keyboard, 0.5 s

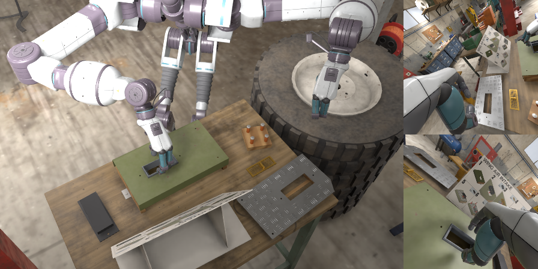R -151 1145 775, -14 99 -11, 50 -2 -87, 54, tips 22 20 153, 29 94 155, 6 94 154. L 367 955 832, 5 100 -3, 33 1 94, 9, tips 24 -37 134, 26 -79 136, 9 -55 93. Base. Camera 1255, 0 79 61, 100 0 0

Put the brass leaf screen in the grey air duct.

R> a59 r32 s32 i1 e18 l2 z13 thumb 0 -2 0 index 0 3 0 middle 0 2 0 L> a78 f81 s10 k4 e13 l4 x1
